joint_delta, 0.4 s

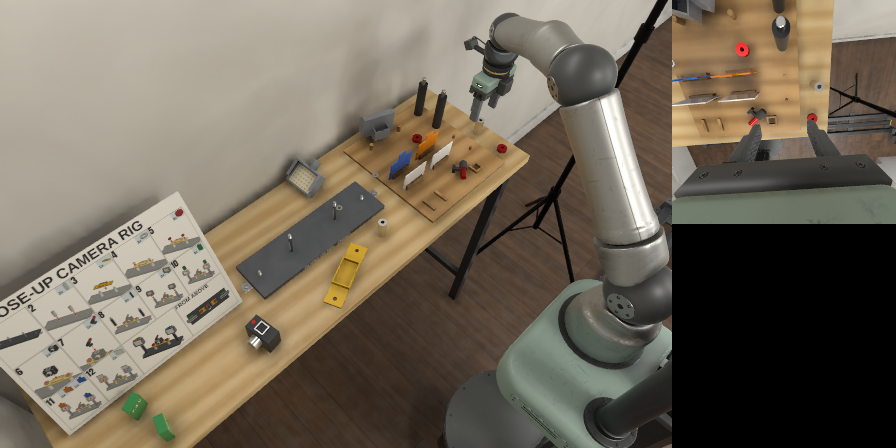R joints 8 42 -30 83 22 61 -43, 565 -271 164, -1 0 -100, 1 -100 0, 65. Torso joints 578. Base. Camera 85 679 1060, 42 -39 -82, -67 -74 1

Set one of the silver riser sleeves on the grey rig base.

R577630513351540519466473 B500500500
